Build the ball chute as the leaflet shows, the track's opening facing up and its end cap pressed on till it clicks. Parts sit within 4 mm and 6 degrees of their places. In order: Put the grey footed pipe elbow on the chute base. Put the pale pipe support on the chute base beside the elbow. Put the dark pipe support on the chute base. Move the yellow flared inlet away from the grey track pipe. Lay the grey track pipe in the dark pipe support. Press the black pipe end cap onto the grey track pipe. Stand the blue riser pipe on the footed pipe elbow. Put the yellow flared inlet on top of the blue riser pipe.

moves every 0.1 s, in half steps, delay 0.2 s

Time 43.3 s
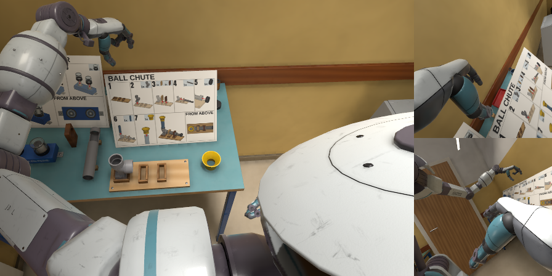C554 R555702314428531439431463563119t521486652i530630654m506630654e668693236 L433670462512599512448517417046t522488653i522396655m508446593e396640327

L497584567485466513500
L497588563486466516500e555502561
L496594556486468516500e561502559
L497596549487468518500e567504560
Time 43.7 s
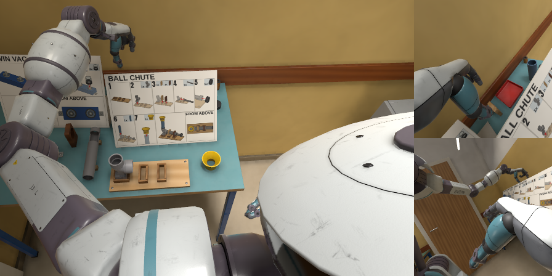C554 R555702314428531439431463563119t521486652i530630654m506630654e668693236 L432687476504600501470502405046t522488653i522396655m508446593e408641341

L499594541488470521500
L499588530488474521500
L498574519491478520500
L498558510492484518500
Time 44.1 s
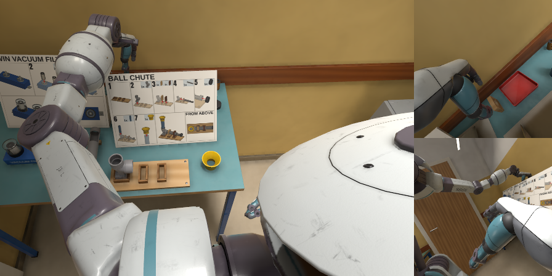C554 R555702314428531439431463563119t521486652i530630654m506630654e668693236 L431706485493599490492490401046t522488653i522396655m508446593e424642354

L497542503495488515500
L496530498497492512500
L496518498498496508500
L498506499
